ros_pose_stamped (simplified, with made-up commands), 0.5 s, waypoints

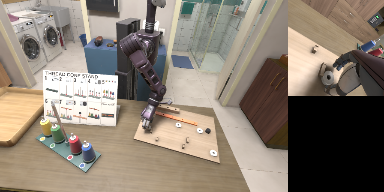R 250 -490 891, 0 0 -100, -20 -98 0, 44, tips 12 11 105, 20 67 105, 6 68 105, -8 34 55, -18 33 50. Base. Camera 372 -1036 1516, -23 76 -61, 94 34 7
pose: {position: {x: 0.2504, y: -0.4897, z: 0.8908}, orientation: {x: -0.995, y: 0.101, z: 0.000, w: 0.001}}
gripper: {position: 0.0439}
thumb: {thumb_x: 0.0124, thumb_y: 0.0111, thumb_z: 0.1045}
index: {index_x: 0.0197, index_y: 0.0672, index_z: 0.1051}
middle: {middle_x: 0.0057, middle_y: 0.0680, middle_z: 0.1051}
ring: {ring_x: -0.0084, ring_y: 0.0337, ring_z: 0.0551}
little: {little_x: -0.0180, little_y: 0.0332, little_z: 0.0496}
base: {forward: 0.0000, left: 0.0000, turn_left: 0.000}

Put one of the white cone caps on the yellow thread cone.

pose: {position: {x: 0.2505, y: -0.4898, z: 0.8705}, orientation: {x: -0.995, y: 0.101, z: 0.000, w: 0.001}}
gripper: {position: 0.0441}
thumb: {thumb_x: 0.0122, thumb_y: 0.0107, thumb_z: 0.1045}
index: {index_x: 0.0197, index_y: 0.0666, index_z: 0.1050}
middle: {middle_x: 0.0057, middle_y: 0.0681, middle_z: 0.1051}
ring: {ring_x: -0.0082, ring_y: 0.0337, ring_z: 0.0549}
little: {little_x: -0.0174, little_y: 0.0334, little_z: 0.0488}
base: {forward: 0.0002, left: 0.0000, turn_left: 0.000}
